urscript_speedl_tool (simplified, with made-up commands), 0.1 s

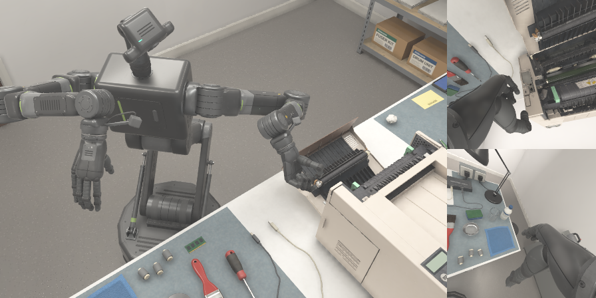R -311 878 661, 0 100 0, -16 0 -99, 96, tips 15 -12 123, 21 106 124, 4 106 125, -13 107 122, -28 104 102. L 284 1003 774, 76 4 -65, 16 -98 12, 26, tips 16 -19 107, 16 -75 108, 6 -44 74, -10 -40 66, -21 -39 59. Camera 1264, 0 74 67, 100 0 0

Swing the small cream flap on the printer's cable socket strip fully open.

right: speedl(in_tool([0.000, 0.000, 0.000, 0.00, 0.00, 0.00]), a=5)
right: rq_move(0)
right: set_thumb([0.000, 0.000, 0.000])
right: set_index([0.000, 0.000, 0.000])
right: set_middle([0.000, 0.000, 0.000])
right: set_ring([0.000, 0.000, 0.000])
right: set_little([0.000, 0.000, 0.000])
left: speedl(in_tool([0.007, -0.032, 0.025, -0.24, -0.57, 0.49]), a=5)
left: rq_move(187)
left: set_thumb([0.000, 0.000, 0.000])
left: set_index([0.000, 0.000, 0.000])
left: set_middle([0.000, 0.000, 0.000])
left: set_ring([0.000, 0.000, 0.000])
left: set_little([0.000, 0.000, 0.000])
